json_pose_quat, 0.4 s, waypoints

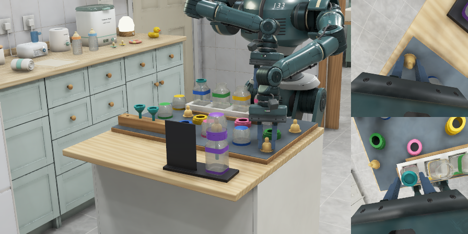R 375 124 944, 24 1 -97, -1 -100 -2, 50. L 649 270 839, 17 6 -98, 37 -93 1, 28. Base. Camera 2009 924 1401, -77 -56 -30, -58 81 -4
{"right": {"position": [0.375, 0.124, 0.944], "rotation": [0.007, -0.992, 0.006, -0.122], "gripper": 0.050}, "left": {"position": [0.649, 0.270, 0.839], "rotation": [0.013, -0.978, -0.189, -0.091], "gripper": 0.028}, "base": [0.000, 0.000, 0.000]}

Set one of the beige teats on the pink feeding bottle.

{"right": {"position": [0.392, 0.107, 0.995], "rotation": [0.000, -0.992, 0.046, -0.119]}, "left": {"rotation": [0.014, -0.978, -0.187, -0.088], "gripper": 0.024}}
